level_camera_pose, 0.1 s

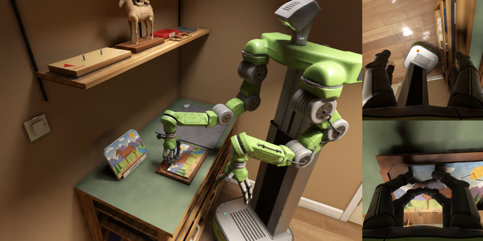R -37 828 954, 5 100 -2, 46 0 89, 37, tips 19 -26 147, 18 27 147, -18 6 141, -18 -6 141. L 237 772 682, 0 100 0, -75 0 67, 126, tips 18 74 147, 18 -74 147, -18 -74 147, -18 74 147. Base. Camera 1680, 1 52 85, 100 -1 0
R491707488505600498546500589037t500500500i500500500m500500500r500500500 L559693421500600500425500567126t500500500i500500500m500500500r500500500 B500500500

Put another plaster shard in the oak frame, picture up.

R490707489505600498546500589022t500519494i500473490m500496498r500504498
